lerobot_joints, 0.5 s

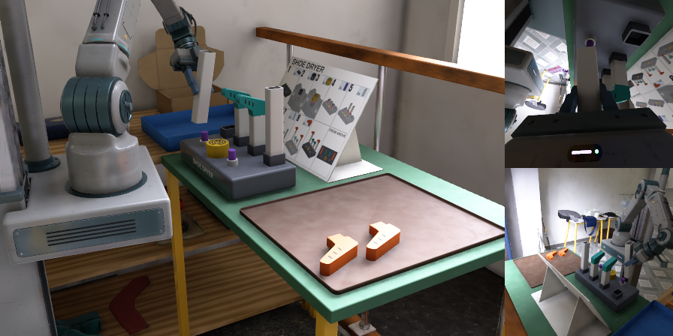R joints -65 40 -3 85 -23 88 134, 356 380 224, 14 -63 -76, 91 38 -15, 39. Torso joints 548. Base. Camera 37 -1063 560, 28 89 -36, 95 -31 -2
{"j1.pos": -65.3, "j2.pos": 40.4, "j3.pos": -3.3, "j4.pos": 84.5, "j5.pos": -22.8, "j6.pos": 87.8, "j7.pos": 133.9, "grip.pos": 36, "t1.pos": 548.0, "forward.pos": 0.0, "left.pos": 0.0, "turn_left.pos": 0.0}

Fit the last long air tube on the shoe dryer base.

{"j1.pos": -63.9, "j2.pos": 50.5, "j3.pos": -8.6, "j4.pos": 68.3, "j5.pos": -21.8, "j6.pos": 88.0, "j7.pos": 145.2, "grip.pos": 26, "t1.pos": 548.1, "forward.pos": 0.0, "left.pos": 0.0, "turn_left.pos": 0.0}
